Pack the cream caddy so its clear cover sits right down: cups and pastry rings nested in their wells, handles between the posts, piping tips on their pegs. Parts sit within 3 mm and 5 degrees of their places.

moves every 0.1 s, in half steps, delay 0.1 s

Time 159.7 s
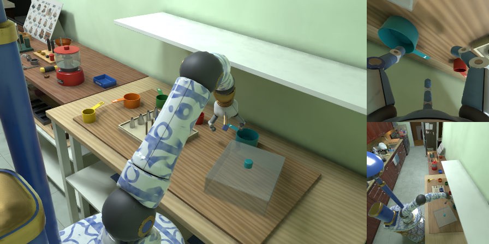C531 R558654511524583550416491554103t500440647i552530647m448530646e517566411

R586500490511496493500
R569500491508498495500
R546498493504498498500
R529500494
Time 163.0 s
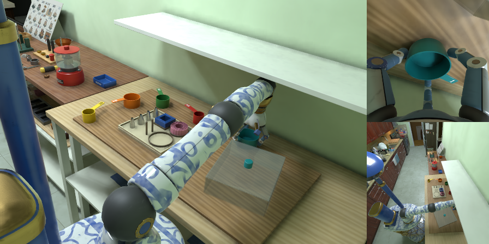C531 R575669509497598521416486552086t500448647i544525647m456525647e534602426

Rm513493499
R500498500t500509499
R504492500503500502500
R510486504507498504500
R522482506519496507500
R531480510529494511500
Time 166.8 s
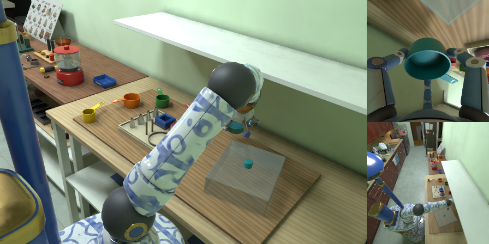C531 R550647503506580560406484531086t500448647i544525647m456525646e521560397

R384504497476506509500
R385506495476506509500
R387508496476508509500i489492498
R386510498476508509500
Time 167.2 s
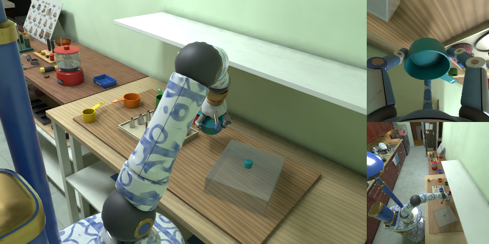C531 R526649502504589546409484539085t500448647i544524647m456525646e506556403

R386510498476508509500
R388512499478508510500
R392516500478508510500
R400518499479508508500
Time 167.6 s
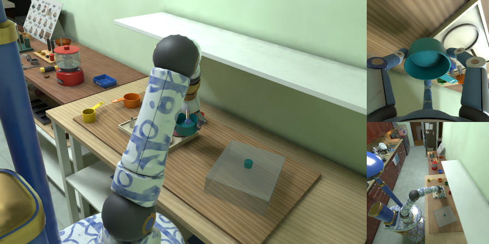C531 R506651501501595533412485546085t500448646i544524646m456524646e497556409

R416520500483508508500
R436522501487506506500
R463522499492502505500
R482520498
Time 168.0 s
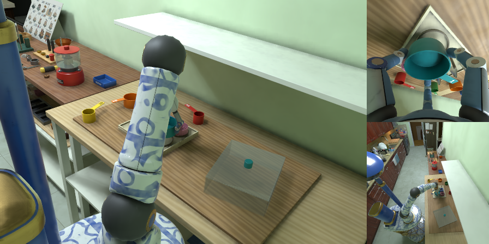C531 R489656501498598521415487552085t500448646i544524646m456524646e493559415

R496512500499500502500
hold
hold
hold
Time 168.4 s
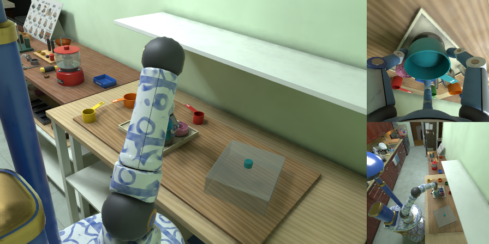C531 R489658501497598520415487552085t500448646i544524646m456524646e493560416

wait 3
R499500502
R500502504
R500502504
R500504504
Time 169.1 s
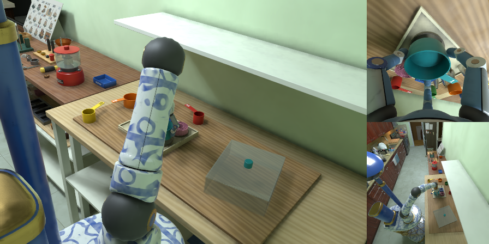C531 R488658502497598520415487552085t500448646i544524646m456524646e493560416

R499504502
R499506502
R500508500
R500510500498500499500
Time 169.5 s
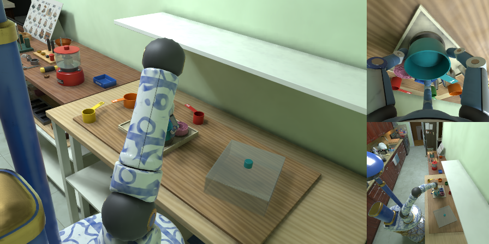C531 R488660502497598520415487552085t500448646i544524646m456524646e493561417

R500512500496500495500t501509499m509493499
R499512502495500492500
R499510502
R499510502
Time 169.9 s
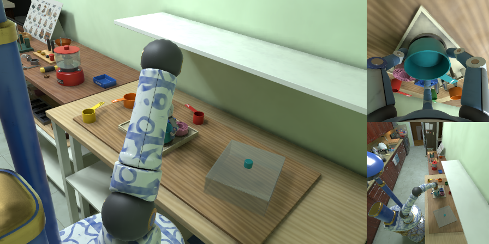C531 R488662502501598518415491552086t500448646i544524646m456524646e491562419

hold
R497502501
R498500499
R501502498501500503500
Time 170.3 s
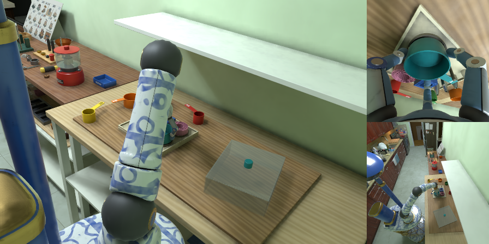C531 R488663502501598518415491552086t500448646i544524646m456524646e491563420

hold
R501502498502500504500
R501504498505500503500
R501504498
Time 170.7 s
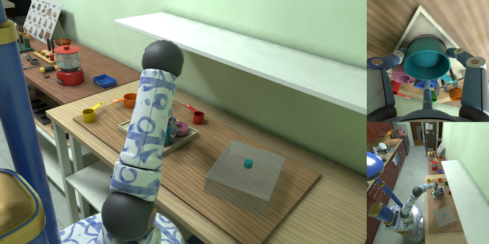C531 R488664502498598520415488552086t500448646i544524646m456524646e493562419

R501504498501500503500
R500504500
hold
hold
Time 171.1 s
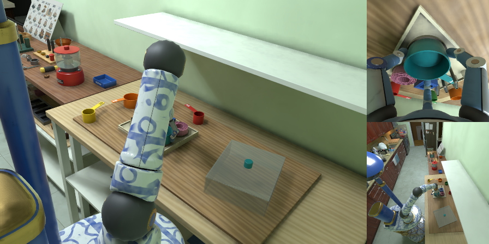C531 R488665502497598520415487552086t500448646i544524646m456524646e493563419

hold
R500502500t500505500i494496500m505497500
Rt500499500i500500501m500500501
Ri501500500m499500500
Rt500499500i501501500m499501500
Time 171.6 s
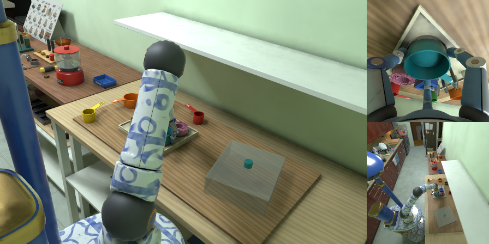C531 R488665502497598520415487552090t500446646i546525647m454525647e493563420

Rt500498500i502501500m498501500
R501498498t500497500i502501500m498501500
R501490498t500496500i504503500m496503500
R500480500t500498500
R500462500
R500452500i501502500m499502500
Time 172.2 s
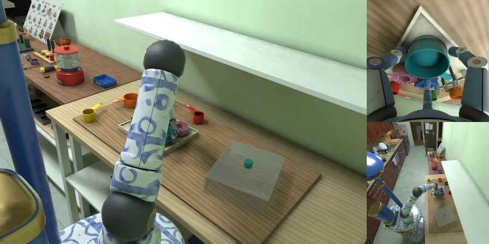C531 R488661502497598520415487552098t500442646i549528647m451527647e493561418

R501456498498492496500
R503468499494480494500
R503480499491472495500
R503486499489470495500
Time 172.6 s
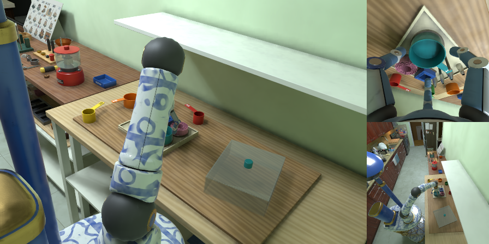C531 R489654502498599516410491542099t500442646i550529647m450529647e493560417

R503490499490468494500
R503490499490468494500
R504490498490468496500
R504488498490468496500
